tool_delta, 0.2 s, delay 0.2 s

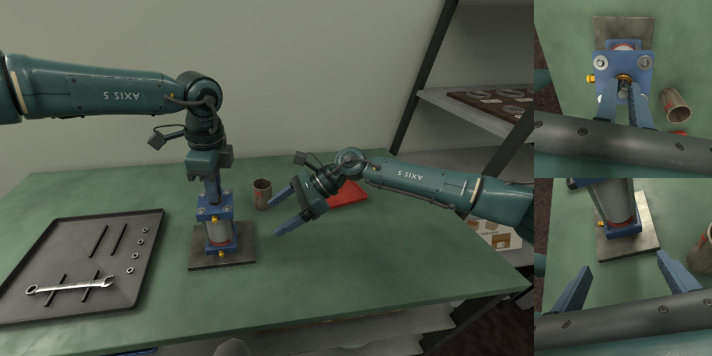R 23 408 383, -76 64 -11, -13 1 99, 85. L -112 325 369, -1 100 -1, 9 1 100, 15. Base. Camera 501, 0 61 79, 100 0 0

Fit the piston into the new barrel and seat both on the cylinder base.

R500500500 L500500509500500500485 B500500500
